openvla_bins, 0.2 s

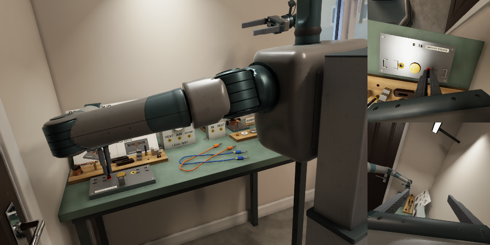R 315 -447 1167, -98 21 -8, -18 -55 81, 128. L -322 205 1034, 10 94 32, -80 27 -53, 8. Base. Camera 546, -10 -94 -32

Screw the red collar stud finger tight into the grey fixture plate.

128 128 128 128 128 128 255 128 128 128 131 153 136 0 128 128 128
